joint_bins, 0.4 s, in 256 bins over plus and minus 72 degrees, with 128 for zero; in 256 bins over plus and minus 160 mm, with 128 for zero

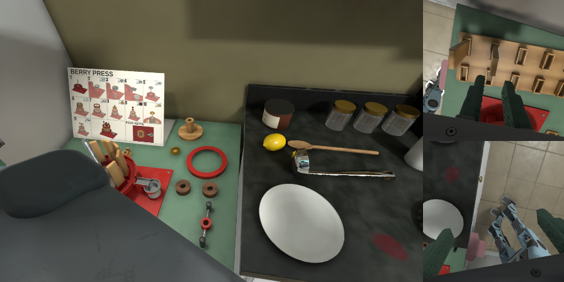R joints 130 57 -75 114 -60 115 -74, 349 -276 1261, 0 0 -100, -64 -76 -1, 110. L joints 53 124 -88 93 -58 50 -105, 89 729 960, -1 0 -100, 89 46 -1, 24. Torso joints 487. Base. Head 33 43. Camera 123 46 1415, 61 40 -68, 54 -84 0

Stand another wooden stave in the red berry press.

128 128 128 128 128 128 128 255 129 125 125 123 131 128 127 56 128 128 128 128 128 128
